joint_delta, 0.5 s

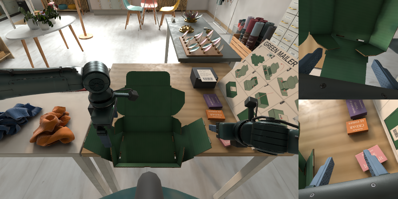R joints 66 72 -93 134 24 -64 80, 430 -263 92, 66 -1 -75, -1 -100 0, 66. L joints 88 39 -96 112 85 -84 -17, 410 128 117, 0 0 -100, -100 1 0, 110. Torso joints 416. Base. Head 0 43. Camera 112 0 529, 73 0 -68, 0 -100 0

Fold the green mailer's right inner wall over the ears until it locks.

R503451510502506451515500 L462486481480460528505483 B500500500
